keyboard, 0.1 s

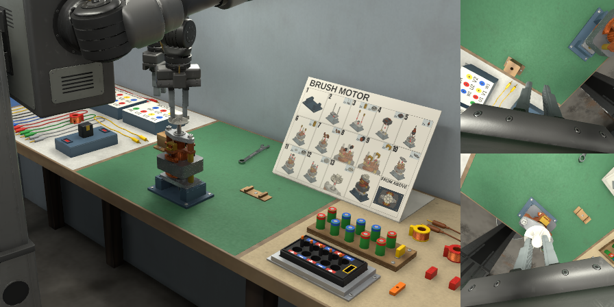R -127 560 1565, -1 100 0, 99 1 17, 20. L -200 575 1794, 0 100 0, -38 0 -92, 22. Base. Camera 1678, 0 40 92, 100 -1 0

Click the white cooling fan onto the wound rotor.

R> f2 x10
